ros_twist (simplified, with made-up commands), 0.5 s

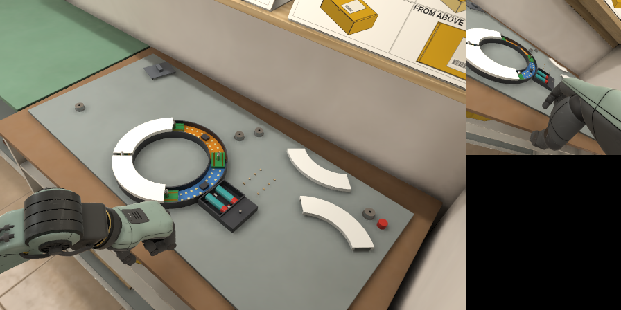R 342 -323 848, 1 -1 -100, 87 -50 1, 37, tips 19 18 149, 20 95 150, 8 52 89, -13 48 80. Base. Camera 43 -588 1510, 66 22 -72, 37 -93 5

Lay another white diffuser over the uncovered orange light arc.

twist: {linear: {x: -0.001, y: -0.002, z: -0.001}, angular: {x: 0.00, y: 0.00, z: 0.00}}
gripper: {position: 0.037}
thumb: {thumb_x: 0.000, thumb_y: 0.000, thumb_z: 0.000}
index: {index_x: 0.000, index_y: 0.000, index_z: 0.000}
middle: {middle_x: 0.000, middle_y: 0.000, middle_z: 0.000}
ring: {ring_x: 0.000, ring_y: 0.000, ring_z: 0.000}
cmd_vel: {linear: {x: 0.111, y: -0.013}, angular: {z: -0.474}}
